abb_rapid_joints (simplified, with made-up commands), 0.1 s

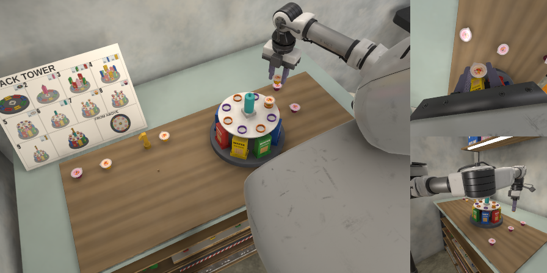R joints 71 97 -86 92 -84 94 81, 738 -231 133, 1 0 -100, -87 -50 -1, 34. Torso joints 603. Base. Camera 82 297 862, 58 -22 -78, -42 -91 -6
MoveAbsJ [71.1,96.6,-85.8,91.6,-83.6,93.6,81.0], v10, fine, tool0;
g_MoveTo 34.2;
Set_torso [603.0];
Set_base [0.0,0.0,0.0];

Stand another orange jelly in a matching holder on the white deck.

MoveAbsJ [69.1,98.0,-83.2,96.2,-81.3,95.5,88.1], v300, fine, tool0;
g_MoveTo 30.6;
